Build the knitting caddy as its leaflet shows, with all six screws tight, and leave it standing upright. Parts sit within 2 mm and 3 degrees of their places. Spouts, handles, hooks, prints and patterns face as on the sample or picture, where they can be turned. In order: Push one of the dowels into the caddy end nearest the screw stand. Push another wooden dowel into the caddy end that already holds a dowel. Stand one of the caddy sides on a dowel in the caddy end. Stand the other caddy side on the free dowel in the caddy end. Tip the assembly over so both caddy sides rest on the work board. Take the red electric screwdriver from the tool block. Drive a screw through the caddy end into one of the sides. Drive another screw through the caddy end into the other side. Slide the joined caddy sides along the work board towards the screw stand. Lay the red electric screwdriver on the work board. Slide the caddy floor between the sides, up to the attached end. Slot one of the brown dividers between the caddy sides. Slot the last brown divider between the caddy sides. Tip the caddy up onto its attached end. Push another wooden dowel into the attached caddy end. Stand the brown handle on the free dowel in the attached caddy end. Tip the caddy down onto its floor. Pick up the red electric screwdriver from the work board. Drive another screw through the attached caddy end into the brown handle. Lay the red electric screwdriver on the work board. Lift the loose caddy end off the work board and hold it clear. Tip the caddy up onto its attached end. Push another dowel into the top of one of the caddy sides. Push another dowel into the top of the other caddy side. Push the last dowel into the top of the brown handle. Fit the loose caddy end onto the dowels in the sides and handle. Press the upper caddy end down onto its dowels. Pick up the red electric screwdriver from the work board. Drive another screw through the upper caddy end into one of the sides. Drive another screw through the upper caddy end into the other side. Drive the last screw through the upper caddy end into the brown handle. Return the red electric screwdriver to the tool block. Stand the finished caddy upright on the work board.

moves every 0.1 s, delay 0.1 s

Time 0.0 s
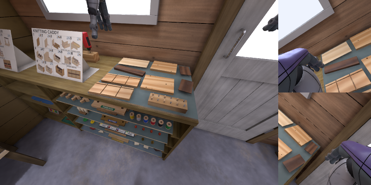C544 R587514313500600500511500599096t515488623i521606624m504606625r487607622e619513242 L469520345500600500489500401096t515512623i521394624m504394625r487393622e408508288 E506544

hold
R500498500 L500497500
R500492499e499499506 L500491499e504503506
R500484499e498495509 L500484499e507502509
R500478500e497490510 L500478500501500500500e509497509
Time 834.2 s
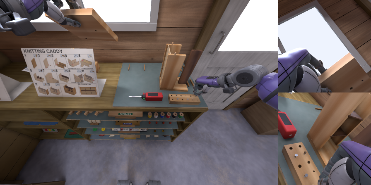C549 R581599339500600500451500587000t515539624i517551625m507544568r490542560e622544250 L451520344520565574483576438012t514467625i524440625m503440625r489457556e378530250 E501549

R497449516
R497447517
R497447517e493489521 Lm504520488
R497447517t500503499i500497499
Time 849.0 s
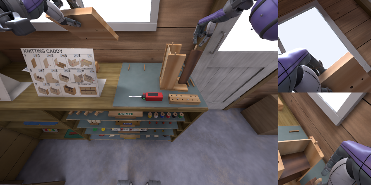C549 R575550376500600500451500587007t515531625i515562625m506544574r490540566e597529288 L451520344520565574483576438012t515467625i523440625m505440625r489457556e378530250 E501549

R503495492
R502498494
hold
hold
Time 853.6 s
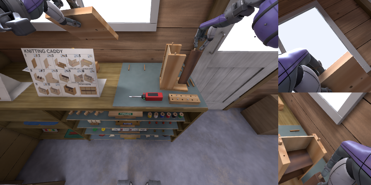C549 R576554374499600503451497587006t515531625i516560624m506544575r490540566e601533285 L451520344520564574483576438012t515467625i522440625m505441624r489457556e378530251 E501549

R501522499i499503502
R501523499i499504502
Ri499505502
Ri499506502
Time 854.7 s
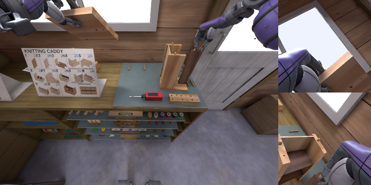C549 R576555374498600504451496587006t515531625i516560625m506544575r490540566e601534285 L451520344520564574483576438012t515467625i522440625m505441624r489457556e378530251 E501549

R500503500i499509502
R500494500
R500484500
R500476500i500497499
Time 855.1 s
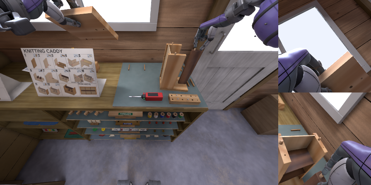C549 R576553373500600500451499587010t515531625i515569627m506544575r490540566e599531286 L451520344520565574483576438012t515467625i522440625m505441624r489457556e378530250 E501549

R499481499i500494499
R500488499 Lt501463483m500518491
Ri500497499
hold
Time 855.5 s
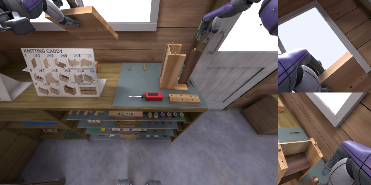C549 R576545373500600500451500587008t515531625i515564626m506544574r490540566e598528287 L451520344520564574483576438012t514467625i522440625m506440625r489457556e378530250 E501549

R500501500
Lt504463482i499514494
Rt500501500
B500498500
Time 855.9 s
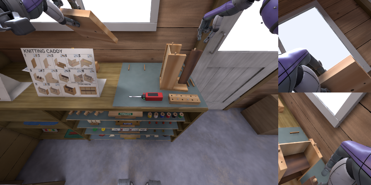C549 R576545373500600500451500587007t515531625i515562625m506544574r490540566e598528287 L451520344520564574483576438012t512467625i523441624m508440625r489457556e378530250 E501549

B500495500
B500491500
Lt506463482i498513495m497520489 B500488500
B500484500
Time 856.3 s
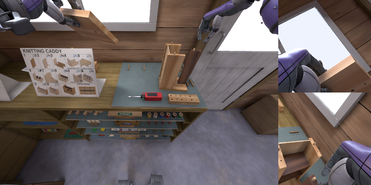C549 R577545373500600500451500587006t515531625i515562625m506544575r490540566e599528287 L451520344520564574483576438012t512467625i523441624m508440625r489457556e379530250 E501549

B500481500
B500478500
B500475500
B500472500
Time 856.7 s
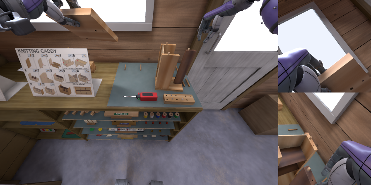C549 R577545373500600500451500587006t515531625i515562625m506544575r490540566e599528287 L451520344520564574483576438012t513467625i524440625m504440625r489457556e380530250 E501549

B499470500
R500500500 B499467500
Lt506463482i497515494 B500465500
B500464500
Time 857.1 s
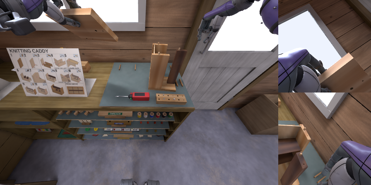C549 R576545373500600500451500587006t515531625i515562625m506544575r490540566e600528287 L451520344520564574483576438012t513467625i524440625m504440625r489457556e380530250 E501549

B500463500
B500461500
B500461500
B499461499
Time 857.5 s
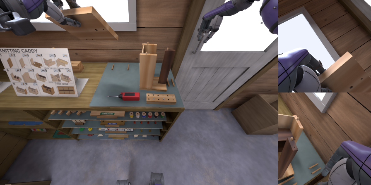C549 R576545373500600500451500587006t515531625i515562625m506544575r490540566e600528287 L451520344520564574483576438012t514467625i523440625m504441625r489457556e380530250 E501549

B499462499
B500461500
B500462500
B500462500
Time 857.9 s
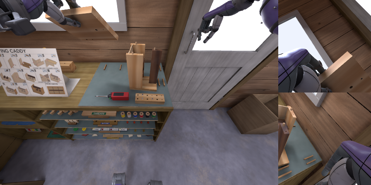C549 R576545373500600500451500587006t515531625i515562625m506544575r490540566e600528287 L451520344520564574483576438012t514467625i523440625m504441625r489457556e380530250 E501549

B500465500
B500466500
B499468500
B499471500
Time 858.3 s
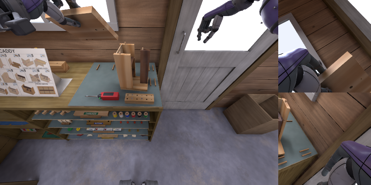C549 R576545373500600500451500587006t515531625i515562625m506544575r490540566e599528287 L451520344520565574483576438012t514467625i523440625m504441625r489457556e379530250 E501549

B500472500
B500475500
B500478500
B500482500
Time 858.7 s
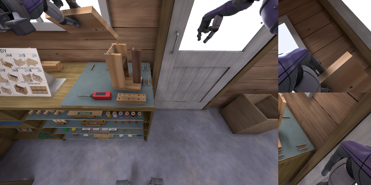C549 R576546373500600500451500587006t515531625i515562625m506544575r490540566e598528287 L451520344520565574483576438012t514467625i523440625m504441625r489457556e379530250 E501549

B500485500
B500489500
B500492500
B500495500
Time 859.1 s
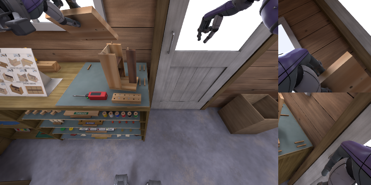C549 R576545373500600500451500587006t515531625i515562625m506544575r490540566e598528287 L451520344520565574483576438012t515467625i523440625m504441625r489457556e378530250 E501549

hold
hold
hold
R497500492 L502502503503499500500t503463482i498516493
